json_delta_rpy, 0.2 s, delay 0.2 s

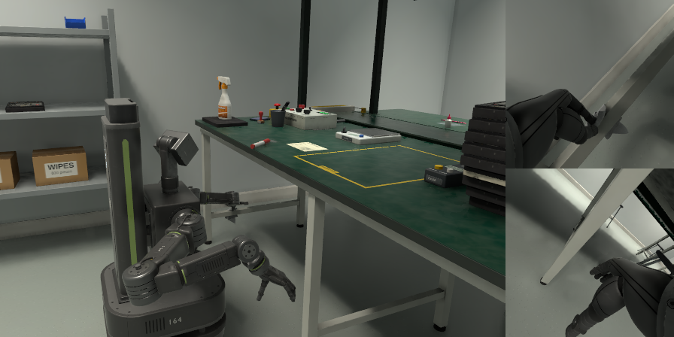R 254 -483 384, 0 1 -100, 97 -26 0, 81, tips 13 -10 103, 18 89 104, 3 90 105, -11 90 102, -24 88 86. L 564 678 207, 10 38 -92, -23 -89 -40, 0, tips 11 -33 103, 14 -45 104, 5 -38 53, -9 -36 47, -18 -35 43. Camera -255 -1442 1088, 39 88 -27, 91 -41 1

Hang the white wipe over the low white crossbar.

{"right": {"position": {"x": -0.1, "y": 0.0, "z": 0.0}}, "left": {"position": {"x": 0.5, "y": -0.4, "z": -1.5}, "rotation": {"roll": -0.1, "pitch": 0.2, "yaw": 0.1}}}
